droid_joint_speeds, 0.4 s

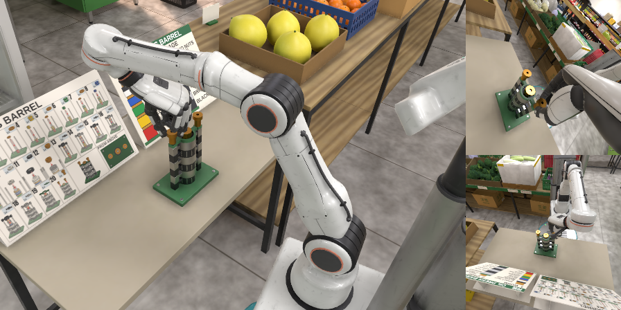R joints 3 26 69 -93 162 73, 549 -117 237, -3 0 -100, -88 -47 3, 10, tips 22 45 176, 22 88 178, 10 64 89, -14 60 80, -31 59 73. Torso joints 406. Base. Camera 73 635 959, 27 -69 -67, -91 -41 6

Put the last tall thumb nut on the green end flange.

[0.02, -0.05, 0.05, 0.18, -0.16, 0.22, 0.92, -0.005, -0.062, 0.020, -0.010, 0.068, 0.023, 0.000, 0.000, 0.000, 0.000, 0.000, 0.000, 0.000, 0.000, 0.000, 0.000, 0.000, 0.000, 0.000]
